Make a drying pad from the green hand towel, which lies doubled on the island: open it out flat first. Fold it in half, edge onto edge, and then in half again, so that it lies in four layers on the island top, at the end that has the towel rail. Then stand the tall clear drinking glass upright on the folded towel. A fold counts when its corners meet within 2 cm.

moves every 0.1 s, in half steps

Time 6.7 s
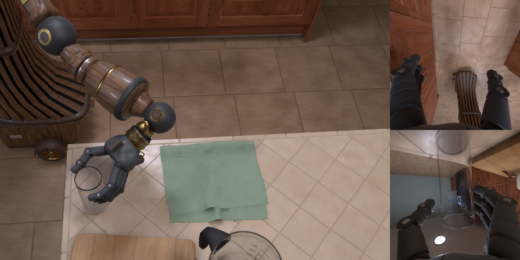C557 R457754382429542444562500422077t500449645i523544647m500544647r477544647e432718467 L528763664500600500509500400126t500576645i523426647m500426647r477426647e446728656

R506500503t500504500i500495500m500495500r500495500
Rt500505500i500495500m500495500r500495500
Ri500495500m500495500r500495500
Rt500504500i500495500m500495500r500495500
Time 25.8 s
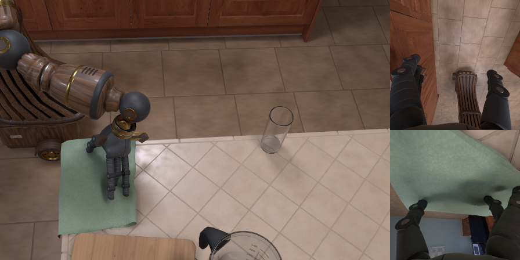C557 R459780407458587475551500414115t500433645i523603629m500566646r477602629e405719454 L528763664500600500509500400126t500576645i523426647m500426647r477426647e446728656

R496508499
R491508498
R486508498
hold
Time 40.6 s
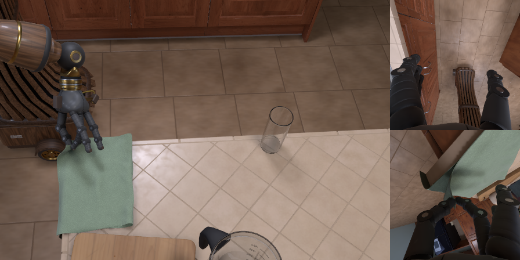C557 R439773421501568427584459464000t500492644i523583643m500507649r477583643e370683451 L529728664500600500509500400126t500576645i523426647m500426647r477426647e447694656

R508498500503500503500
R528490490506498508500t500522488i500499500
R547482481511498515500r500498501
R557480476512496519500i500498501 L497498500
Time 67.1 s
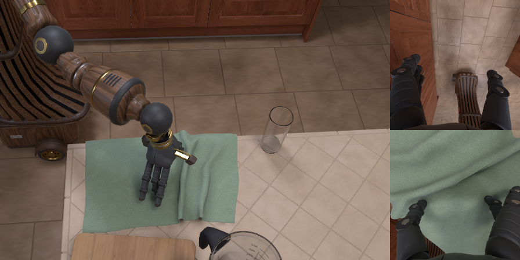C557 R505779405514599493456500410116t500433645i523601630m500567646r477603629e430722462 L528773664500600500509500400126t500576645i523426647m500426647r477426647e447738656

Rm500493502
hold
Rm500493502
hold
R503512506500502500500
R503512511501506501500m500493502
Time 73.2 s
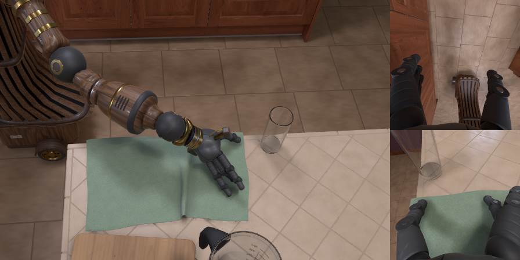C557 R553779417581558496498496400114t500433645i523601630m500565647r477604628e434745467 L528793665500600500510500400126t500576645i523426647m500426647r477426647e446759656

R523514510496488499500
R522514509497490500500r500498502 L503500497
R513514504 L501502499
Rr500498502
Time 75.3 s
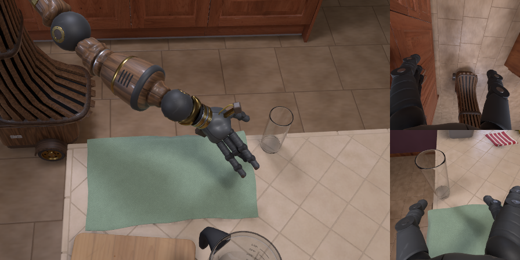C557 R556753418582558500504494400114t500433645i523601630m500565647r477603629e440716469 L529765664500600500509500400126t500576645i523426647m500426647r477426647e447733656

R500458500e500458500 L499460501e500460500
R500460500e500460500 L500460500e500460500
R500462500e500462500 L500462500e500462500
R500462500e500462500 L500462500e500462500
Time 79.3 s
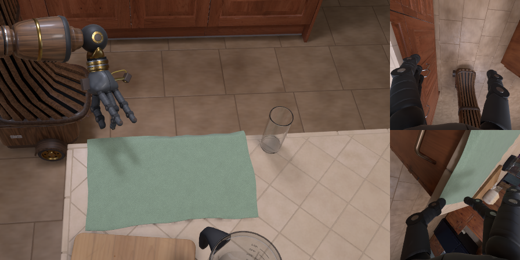C557 R460771437516566426564436457036t500472645i523599633m500526647r477601631e375702454 L528741664500600500509500400126t500576645i523426647m500426647r477426647e446706656

R455530502485498519500
R473518503492500512500
Ri500502498
R500500500500500500500i500505495
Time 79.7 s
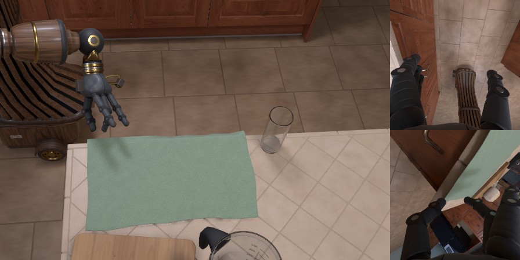C557 R455775437512563423569439461036t500472645i523597634m500526647r477601631e370709460 L528741664500600500509500400126t500576645i523426647m500426647r477426647e446706656

hold
R499500499501500499500t500498500m500503500
R495514490507508490500t500497500
R493530481513516480500
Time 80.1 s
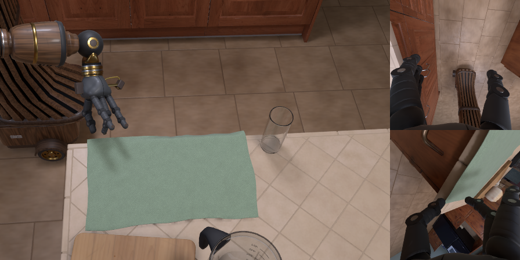C557 R455777436512565425564437456040t500470645i523598633m500528647r477601631e370708459 L528741664500600500509500400126t500576645i523426647m500426647r477426647e446706656

R492534476515516478500
R493532475515514481500
R496524475509510487500
R498516479
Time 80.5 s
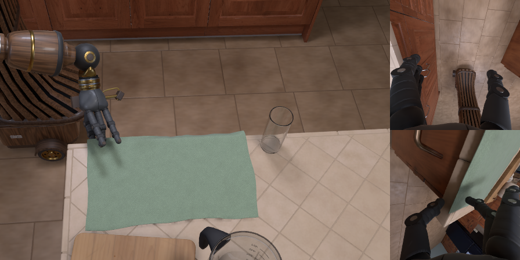C557 R454783430513569429551434445041t500469645i523598633m500529647r477601631e371705456 L528741664500600500509500400126t500576645i523426647m500426647r477426647e446706656

R499512489
R501514499
R500510506
R498504511
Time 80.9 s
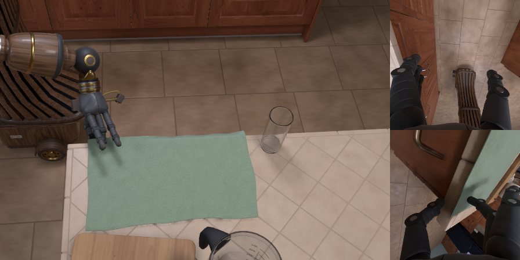C557 R454785430514569429551434446045t500469645i523598633m500532647r477601631e370707458 L528741664500600500509500400126t500576645i523426647m500426647r477426647e446706656

R499502513
R498502514m500496499
Rm500495499
R499500504m500494499
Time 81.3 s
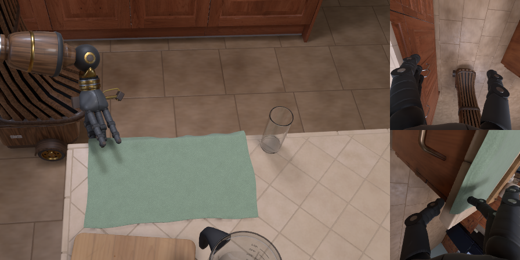C557 R453786432514569429551434446045t500469645i523598633m500532647r477601631e369708459 L528741664500600500509500400126t500576645i523426647m500426647r477426647e446706656

R499492501m500493499
R500486497m500493499
R501488487
R502492480m500501500
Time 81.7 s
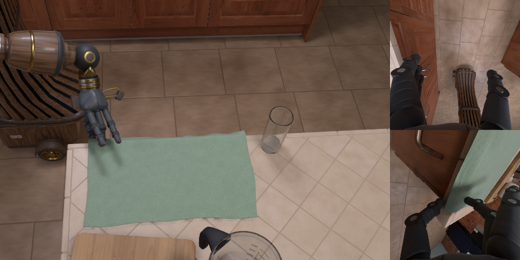C557 R454783431513569429552434446039t500469645i523598633m500526646r477601631e370705457 L528741664500600500509500400126t500576645i523426647m500426647r477426647e446706656

R501496484m500503501
hold
hold
hold
R500496503t500503500m500498500r500501499
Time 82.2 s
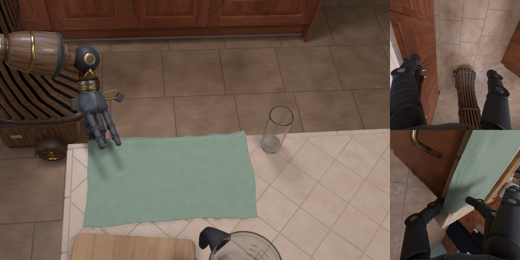C557 R454783429513569429552434445041t500469645i523598633m500529647r477601630e371704456 L528741664500600500509500400126t500576645i523426647m500426647r477426647e446706656

R499494504t500505499i500504496m500494499
R497492506t500512497i500502498m500483495r500499501
R498490509t500506500i500505496m500495500r500502498
R498490509t500503500i500505496m500497500r500502498
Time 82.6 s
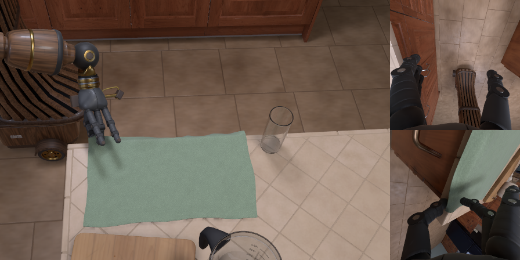C557 R453781431514569429552434445024t500477644i523598633m500519645r477600631e371702455 L528741664500600500509500400126t500576645i523426647m500426647r477426647e446706656

R497490506t500507498i500502498m500492498r500499500
R499492501t500501500i500503497m500500501r500502498
R500494497t500506498i500500499m500492498r500502498
Rt500500501i500503498m500504502r500505496
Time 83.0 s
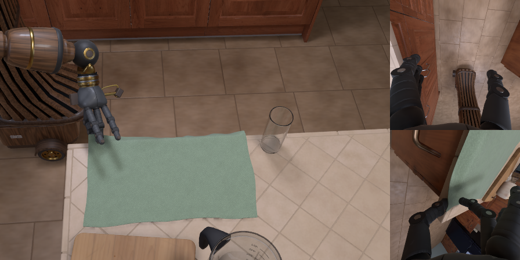C557 R453780431513569429552434446015t500481643i523601631m500514645r477598633e372700454 L528741664500600500509500400126t500576645i523426647m500426647r477426647e446706656

Rt500502500i500501500m500496499r500504497
Rt500498502i500502499m500505502
Rt500499501r500503498
R500498500t500502501m500501502
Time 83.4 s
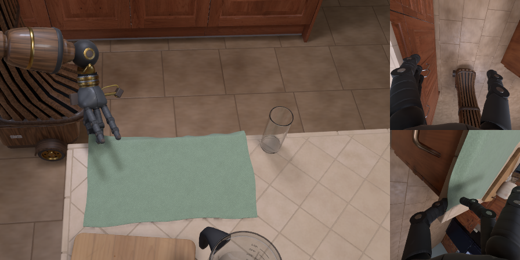C557 R453780431513569429552434445019t500480645i523603629m500518646r477602629e372700453 L528741664500600500509500400126t500576645i523426647m500426647r477426647e446706656

R500496500t500503499i500499500m500495499
Rt500503500i500500499m500497500
R499496499t500503499i500500499m500495498
Rt500509497i500497502m500487495r500498502
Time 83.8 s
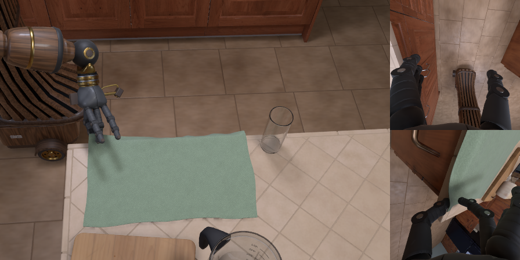C557 R453779431513569429552434446011t500484644i523602629m500512645r477601630e372699453 L528741664500600500509500400126t500576645i523426647m500426647r477426647e446706656

R497498500t500504501i500501500m500496501r500501499
R496500502t500502501
R496500502t500501502m500501503
R500498500502500504500t500504501m500496501
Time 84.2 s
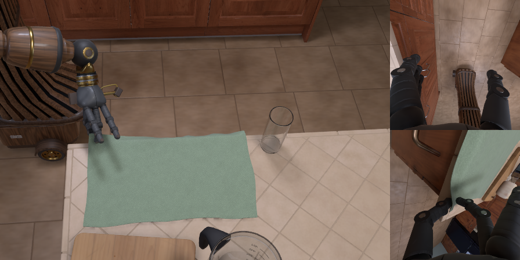C557 R453779431513569429552434445003t500488645i523603629m500509647r477601631e372698452 L528741664500600500509500400126t500576645i523426647m500426647r477426647e446706656

R511488488512500522500m500495500
R521478476526502540500t500505500m500494500
R527470470531502547500t500503499m500494499
R527474473532500548500t500510496i500499501m500488495r500500499
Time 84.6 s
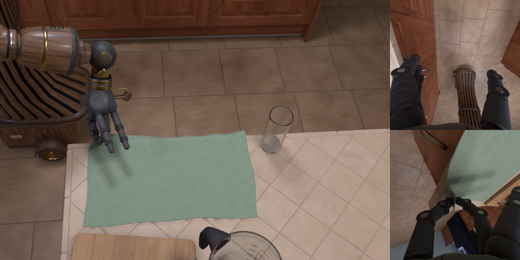C557 R457775426491581443567462436000t500488646i523603629m500506648r477601631e381695450 L529741664500600500509500400126t500576645i523426647m500426647r477426647e446706656

R523476478527500541500t500511495i500497503m500486493r500499501
R511486491517500523500t500512495i500496504m500485493r500498502
Rt500513495i500496504m500484492r500499501
R499498501t500514494i500495504m500483491r500497502
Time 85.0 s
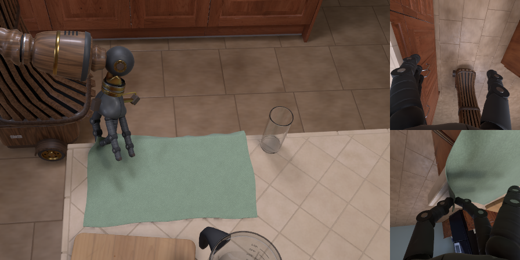C557 R459773425478585452571480432000t500488646i523598633m500506648r477598633e389700453 L529741664500600500509500400126t500576645i523426647m500426647r477426647e446706656

Ri500494504m500481490r500495504
R506498497503498500500i500494505r500494504
R526492489513488501500i500493505r500493505
R549482479520480502500i500493504r500494504
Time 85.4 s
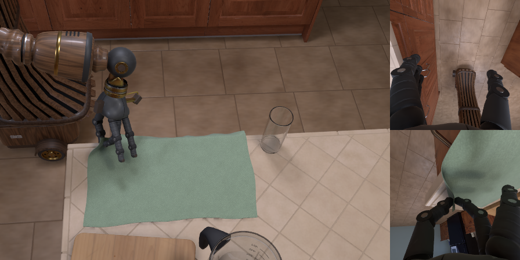C557 R463771423480587456575484436000t500489646i523590639m500506648r477591639e390700453 L528741664500600500509500400126t500576645i523426647m500426647r477426647e446706656

R563478476526474502500i500495503r500494504
R570478474527470500500i500495503
R574480472524468500500i500494503r500496502
R577484472521466498500i500495502
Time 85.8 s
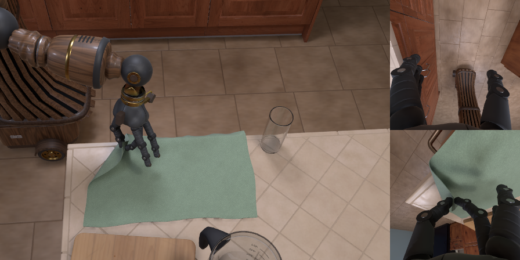C557 R478767418488595470588496452000t500489646i523583643m500506648r477585642e401702456 L528741664500600500509500400126t500576645i523426647m500426647r477426647e446706656

R577490475515462495500t500516493i500497502m500479489r500498501
R575494476510460495500t500518492i500496502m500476487r500497501
R577500478504460496500t500520490m500473484
R577504478500458492500t500522488i500499500m500470481r500497501
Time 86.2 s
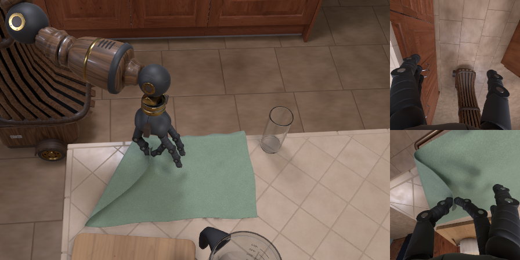C557 R496767413499597475598496480000t500489646i523579645m500506648r477581643e417704463 L528741664500600500509500400126t500576645i523426647m500426647r477426647e446706656

R577504481497456492500t500524487i500499500m500468479r500496502
R576498488496456496500m500467478r500497501
R575486506494456500500t500525486m500466477
R569476522493456505500m500465476
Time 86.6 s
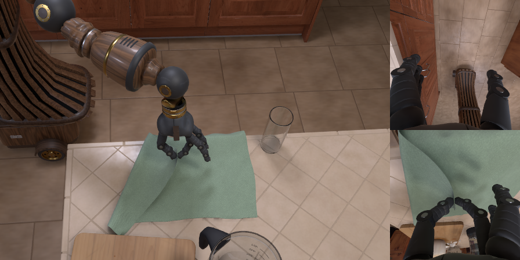C557 R513765412509596475599494513000t500489646i523578645m500506648r477578645e433701471 L528741664500600500509500400126t500576645i523426647m500426647r477426647e446706656

R557474527495462506500t500523488m500468480
R538476524496472507500t500517492i500498501m500476487r500499501
R518486513497484503500t500514494m500481490
R504496504i500499500
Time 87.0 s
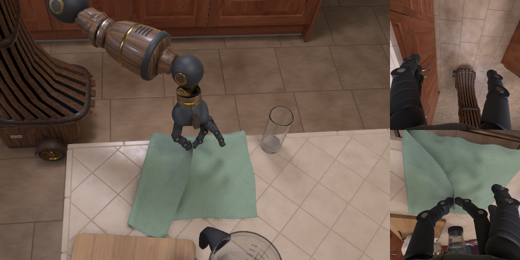C557 R520762417510596474595498531000t500489646i523577646m500506648r477577645e440698475 L529741664500600500510500400126t500576645i523426647m500426647r477426647e446706656

hold
R499498499 L499498499
Ri500501500
R499498501 L499500501
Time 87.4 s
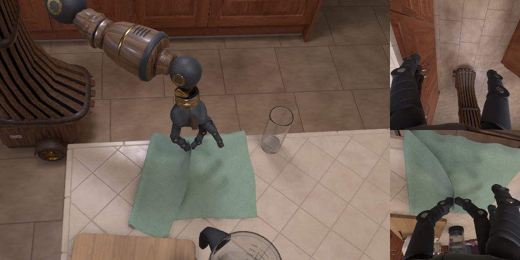C557 R519761416511596474595498530000t500489646i523577645m500506648r477577646e440698475 L528741664500600500509500400126t500576645i523426647m500426647r477426647e446706656

R503500503 L500500503
hold
Rr500501499
hold
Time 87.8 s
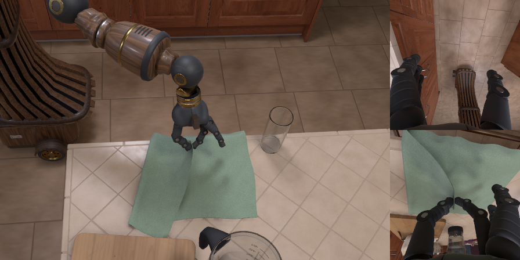C557 R520762417510596474595498531000t500489646i523577645m500506648r477577645e440698475 L529741664500600500510500400126t500576645i523426647m500426647r477426647e446706656

R497496500 L499498499
R515494508497492497500
R538490521491484495500
R551486533488478492500
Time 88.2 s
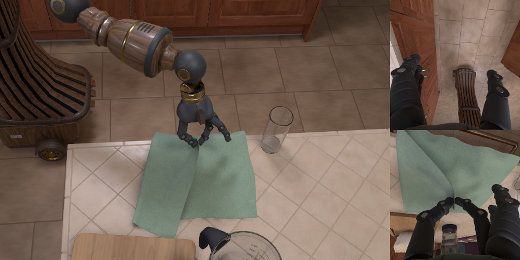C557 R525760420515595471592497538000t500489646i523577645m500506648r477578645e441698477 L528741664500600500509500400126t500576645i523426647m500426647r477426647e446706656

R554484536487474491500
R554486538490470491500
R553486537494468492500
R546490536500470494500
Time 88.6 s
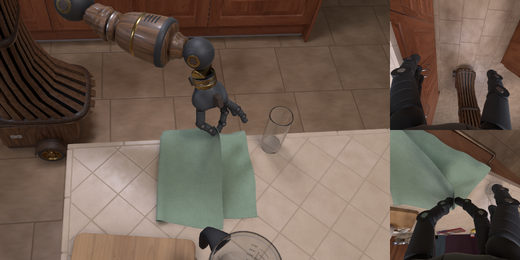C557 R537757428528591470581494558000t500489646i523577645m500506648r477578645e443701481 L528741664500600500509500400126t500576645i523426647m500426647r477426647e446706656

R537492531501474496500
R522496520500484497500
R507498507501494499500
R500498500
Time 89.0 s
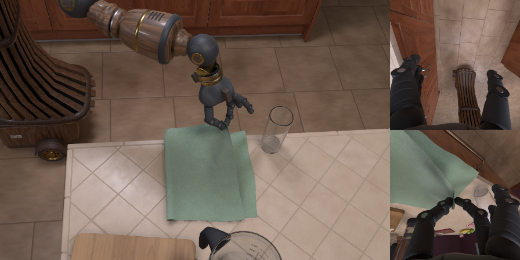C557 R542757431532591474575493566000t500489646i523577645m500506648r477578645e445700482 L529741664500600500509500400126t500576645i523426647m500426647r477426647e446706656

hold
hold
R501500501499500499500
R510500507491494495500
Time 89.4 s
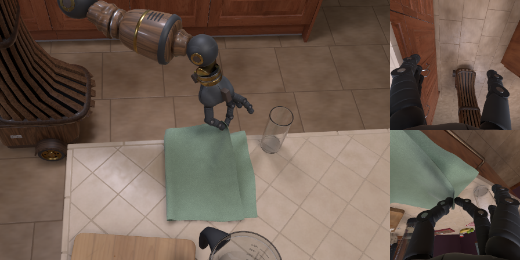C557 R542757432533591473574492566000t500489646i523577645m500506648r477578645e445700482 L529741664500600500509500400126t500576645i523426647m500426647r477426647e446706656

R520502510485488492500
R522504512484488491500
R522500512484490491500
R513500506
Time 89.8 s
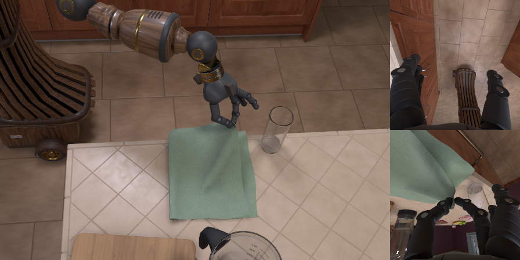C557 R547757434541585466568496573000t500489646i523577645m500506648r477578645e443704484 L529741664500600500509500400126t500576645i523426647m500426647r477426647e446706656

R503500503497498497500
hold
hold
hold
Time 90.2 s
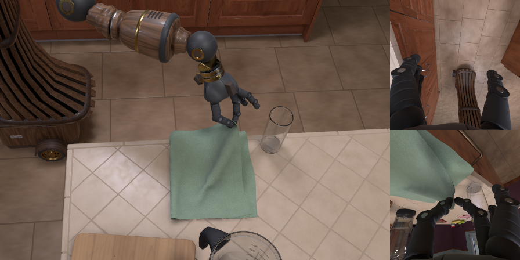C557 R547757434542584466568496573000t500489646i523577645m500506648r477578645e443705485 L529741664500600500510500400126t500576645i523426647m500426647r477426647e447706656

hold
hold
hold
L501500499
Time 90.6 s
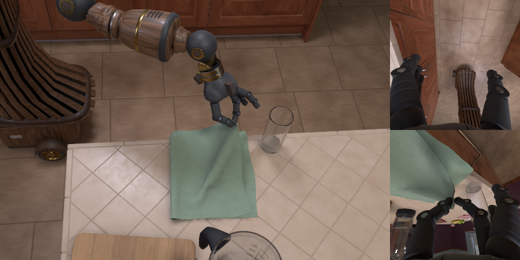C557 R547757434542584466568496573000t500489646i523577645m500506648r477578645e443705485 L528741664500600500510500400126t500576645i523426647m500426647r477426647e446706656

hold
hold
hold
L499498501
R502498507
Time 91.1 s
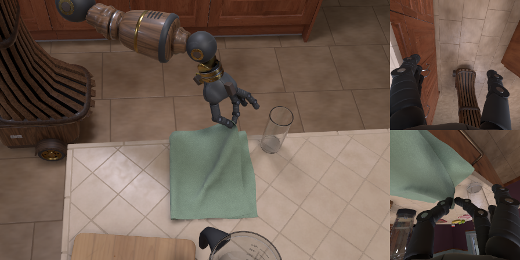C557 R547757434542584466568496573000t500489646i523577645m500506648r477578645e443705484 L529741664500600500509500400126t500576645i523426647m500426647r477426647e447706656

R502498521497494503500
R502496534496490504500
R500496524
hold
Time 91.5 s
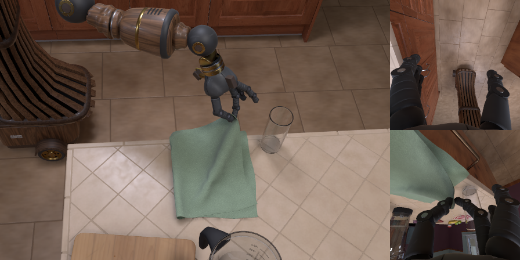C557 R547757439541585466565499576000t500489646i523577645m500506648r477578645e442707486 L529741664500600500509500400126t500576645i523426647m500426647r477426647e447706656

R499498501500500500500
R500500500
hold
hold
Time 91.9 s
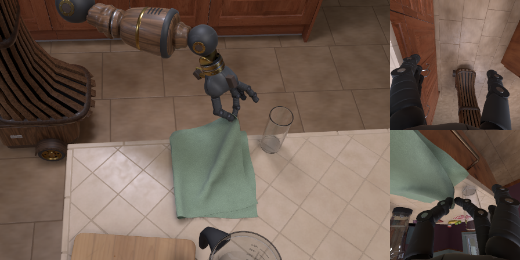C557 R548757439541585466565499576000t500489646i523577645m500506648r477578645e442707486 L529741664500600500510500400126t500576645i523426647m500426647r477426647e447706656

hold
R497496500
R497498500 L497498500
R501500501
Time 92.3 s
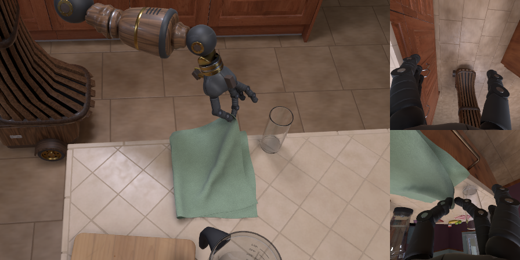C557 R547756438541585466565499576000t500489646i523577645m500506648r477578645e441707486 L528741664500600500509500400126t500576645i523426647m500426647r477426647e446706656

R503500503 L501500501
R503500503
hold
hold
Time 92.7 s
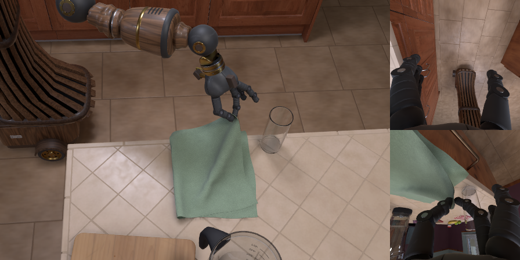C557 R548757439541585466565499576000t500489646i523577645m500506648r477578645e442707486 L529741664500600500510500400126t500576645i523426647m500426647r477426647e447706656

hold
R497498497
R497500497
R504514498496500496500
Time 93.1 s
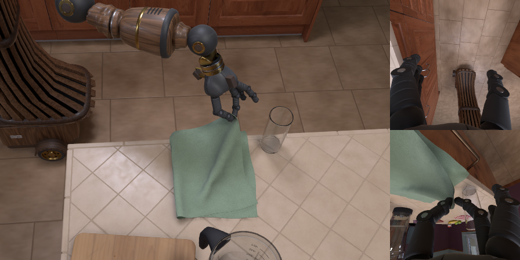C557 R547757439541585466565499576000t500489646i523577645m500506648r477578645e442707486 L529741664500600500509500400126t500576645i523426647m500426647r477426647e446706656

R511530499491500492500 L500500500
R513540501491498489500
R513542501489498488500
R511542502489500488500
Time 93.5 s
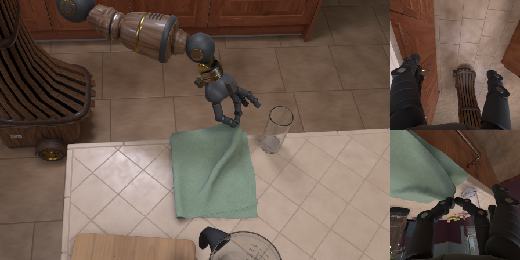C557 R550765439548579461564499577000t500489646i523577645m500506648r477578645e442710489 L529741664500600500509500400126t500576645i523426647m500426647r477426647e447706656

R513538504489500488500
R512534505489500488500
R509530508491498489500
R507532507490500491500
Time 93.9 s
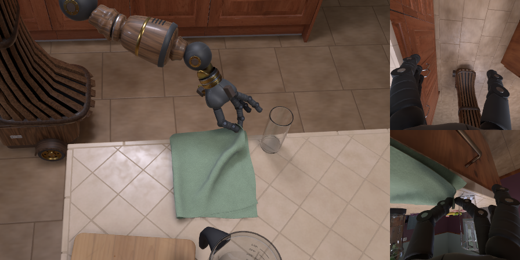C557 R553772440554571456564499577000t500489646i523577645m500506648r477578645e442712493 L528741664500600500510500400126t500576645i523426647m500426647r477426647e446706656

R510532504490500491500
R507520504 L500500500
R501506501497500497500
hold
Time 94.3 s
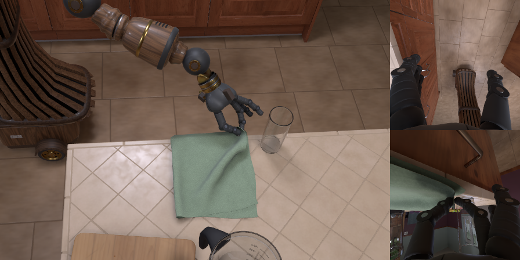C557 R555777441557567452564500577000t500489646i523577645m500506648r477578645e444712496 L529741664500600500509500400126t500576645i523426647m500426647r477426647e447706656

hold
hold
R500500503
hold
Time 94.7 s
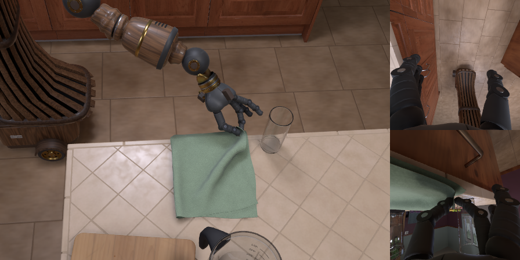C557 R555777441558566452564500577000t500489646i523577645m500506648r477578645e444712496 L529741664500600500509500400126t500576645i523426647m500426647r477426647e447706656

R501502501t500509495i500505498m500487492r500504498
R500502500t500498498i500514492m500502497r500515492
R508502510511494494500t500488499i500517490m500514499r500522486
R515500519522488488500t500486500i500519487m500517500r500517489
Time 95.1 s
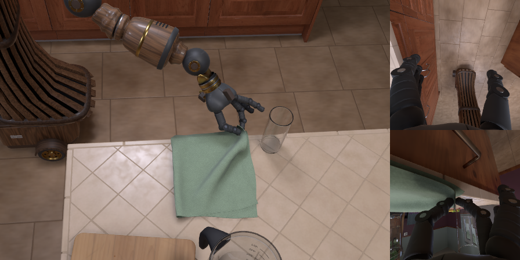C557 R556778442560567455562496578004t500487645i523589639m500509646r477591638e444712496 L529741664500600500509500400126t500576645i523426647m500426647r477426647e447706656

R512486516522488485500t500487500r500512491
R511470512518490486500t500493500i500508494
R508456512511494494500t500497500m500502500 L499498501
R502446507t500498500m500502500 L501500501
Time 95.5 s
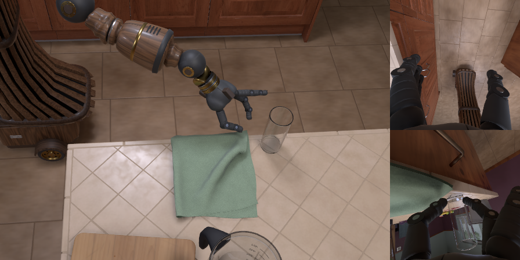C557 R558772445568567469556481581030t500475645i523602630m500523647r477603629e440713492 L528741664500600500509500400126t500576645i523426647m500426647r477426647e446706656

R479450484502498507500t500495500i500501499m500505500
R457462461501498514500
R439474442501498520500
R430488434501498523500t500498500m500502500
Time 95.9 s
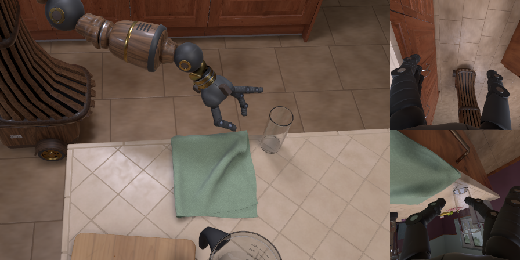C557 R550764438562573470557486581038t500471645i523601631m500527647r477603629e433713483 L529741664500600500510500400126t500576645i523426647m500426647r477426647e447706656

R430500434501498523500t500490500m500509500 L499498499
R432508435502500521500t500482500m500517500 L500500500
R436514439502500521500t500476500m500524500 L499500501
R438518441501498520500t500472500m500527500 L497498500
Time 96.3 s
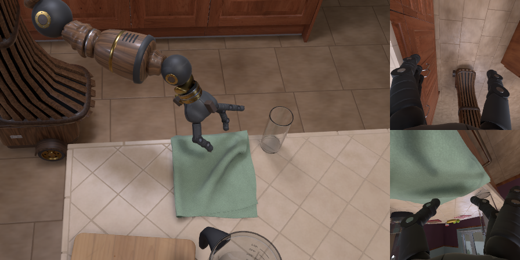C557 R536766424549582471557494582069t500456645i523601631m500543647r477603629e428710474 L528741664500600500510500400126t500576645i523426647m500426647r477426647e446706656

R445520447501498517500m500522500
R455518457501500514500t500486499m500514499
R475510474500500508500t500490499m500506499
L503500500
